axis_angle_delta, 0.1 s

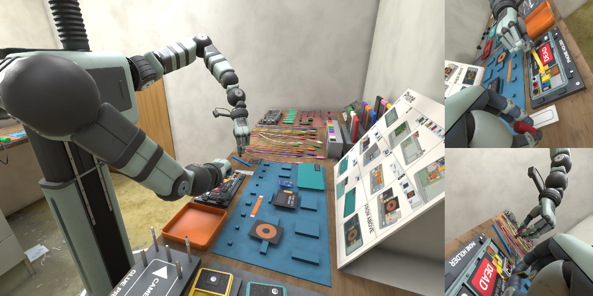R 427 40 38, 5 50 -86, 8 86 51, 0, tips 14 32 90, 16 42 91, 6 37 56, -8 34 51. L 444 210 67, 1 -1 -100, -42 91 -2, 5, tips 13 -29 104, 19 -47 106, 6 -46 105, -9 -36 47. Base. Camera 615 -508 381, -29 88 -38, 95 29 -6

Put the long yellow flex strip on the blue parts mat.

right position: 0.1 0.4 0.4; rotation: -1.00 -0.05 0.00 1.5; thumb: 0.2 1.1 -0.6; index: 0.2 -0.8 -0.6; middle: 0.0 0.0 -0.2; ring: 0.0 0.0 -0.2
left position: 0.0 0.0 0.0; gripper: 0.0; thumb: 0.2 -0.9 -0.3; index: -0.1 0.7 -0.2; middle: -0.1 0.2 -0.1; ring: 0.0 0.0 0.1
base: 0.0 0.0 0.0
